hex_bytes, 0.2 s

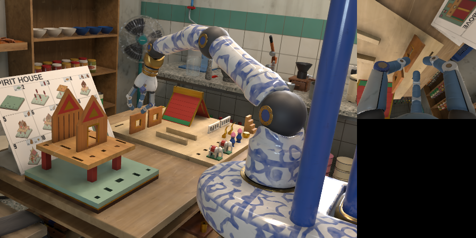R -123 435 1472, -24 96 15, -80 -29 53, 32, tips 0 -24 146, 21 12 147, -21 12 147. Base. Camera 555, 2 30 95, 100 -8 0

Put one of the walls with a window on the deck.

7F17FD83D800800800C6B800800800800800800800800800800800800
